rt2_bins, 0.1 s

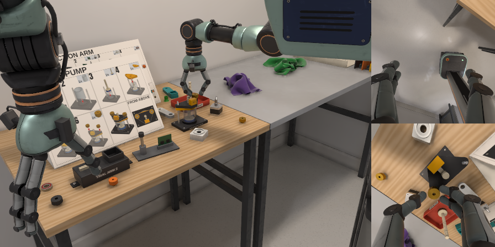R 533 -445 120, 0 0 -100, 93 37 0, 25, tips 0 -22 146, 12 20 147, -12 20 147. L 376 356 265, 0 0 -100, 0 -100 0, 126, tips 0 75 145, 12 -74 147, -12 -74 147. Base. Camera 4 639 586, 42 -79 -45, -89 -45 -5

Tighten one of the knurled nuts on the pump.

0 128 128 128 128 128 167 205 128 128 128 128 128 128 128 128 128 128 128 128 128 128 128 0 128 128 128 128 128 128 128 128 128 128 128 128
